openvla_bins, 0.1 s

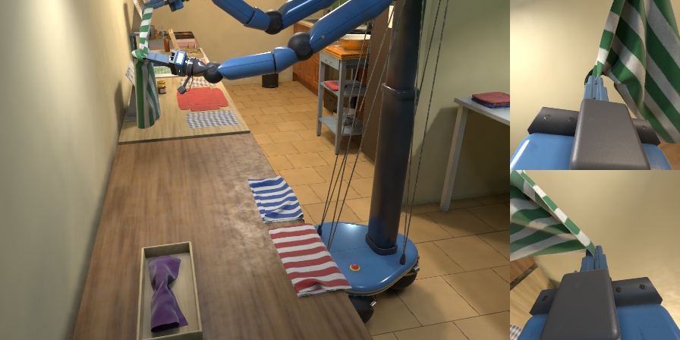R -397 -609 1580, -92 38 -3, -32 -83 -46, 5. L -362 -394 1489, -97 -23 -2, -7 22 97, 2. Base. Camera 1540, -2 -91 -42

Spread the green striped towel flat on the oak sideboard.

128 128 128 128 128 128 0 128 128 128 128 128 128 0 128 128 128
